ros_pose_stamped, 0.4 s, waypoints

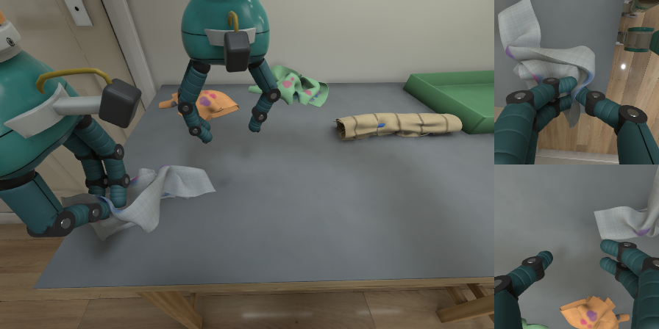R 435 24 100, 1 3 -100, -23 97 3, 54, tips 0 -37 146, 12 35 147, -12 35 147. L 312 154 82, 4 0 -100, -100 -3 -4, 0, tips 0 6 142, 12 -8 145, -12 -7 144. Base. Head 0 45. Camera 189 0 265, 71 0 -71, 0 -100 0
right_pose: {position: {x: 0.4345, y: 0.0239, z: 0.0999}, orientation: {x: -0.114, y: 0.993, z: 0.015, w: 0.007}}
right_gripper: {position: 0.0543}
right_thumb: {thumb_x: 0.0000, thumb_y: -0.0365, thumb_z: 0.1457}
right_index: {index_x: 0.0115, index_y: 0.0348, index_z: 0.1466}
right_middle: {middle_x: -0.0115, middle_y: 0.0350, middle_z: 0.1466}
left_pose: {position: {x: 0.3124, y: 0.1539, z: 0.0824}, orientation: {x: -0.717, y: 0.697, z: -0.014, w: 0.015}}
left_gripper: {position: 0.0000}
left_thumb: {thumb_x: 0.0000, thumb_y: 0.0056, thumb_z: 0.1424}
left_index: {index_x: 0.0115, index_y: -0.0078, index_z: 0.1449}
left_middle: {middle_x: -0.0115, middle_y: -0.0072, middle_z: 0.1443}
base: {forward: 0.0000, left: 0.0000, turn_left: 0.000}
head: {pan: -0.002, tilt: 0.785}

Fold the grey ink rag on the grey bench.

right_pose: {position: {x: 0.4196, y: 0.0489, z: 0.0999}, orientation: {x: 0.031, y: 0.999, z: 0.017, w: 0.005}}
right_gripper: {position: 0.0537}
right_thumb: {thumb_x: 0.0000, thumb_y: -0.0369, thumb_z: 0.1456}
right_index: {index_x: 0.0115, index_y: 0.0344, index_z: 0.1466}
right_middle: {middle_x: -0.0115, middle_y: 0.0347, middle_z: 0.1466}
left_pose: {position: {x: 0.3125, y: 0.1739, z: 0.0924}, orientation: {x: -0.657, y: 0.754, z: -0.008, w: 0.011}}
left_thumb: {thumb_x: 0.0000, thumb_y: -0.0073, thumb_z: 0.1354}
left_index: {index_x: 0.0115, index_y: 0.0031, index_z: 0.1399}
left_middle: {middle_x: -0.0115, middle_y: 0.0027, middle_z: 0.1401}
base: {forward: -0.0001, left: -0.0004, turn_left: 0.000}
head: {pan: -0.005, tilt: 0.784}
